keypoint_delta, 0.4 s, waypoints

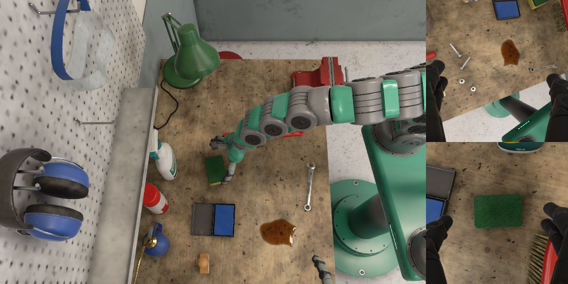R -69 1080 374, -47 88 -10, -20 0 98, 117, tips 0 -68 146, 12 67 146, -12 67 146. L 147 916 -13, -31 85 42, 36 -30 88, 126, tips 0 75 145, 12 -74 147, -12 -74 147. Camera 2079, -8 92 38, 100 8 0

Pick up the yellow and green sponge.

R489549498499499496500499506t500500499i500500500m500500500 L500500500
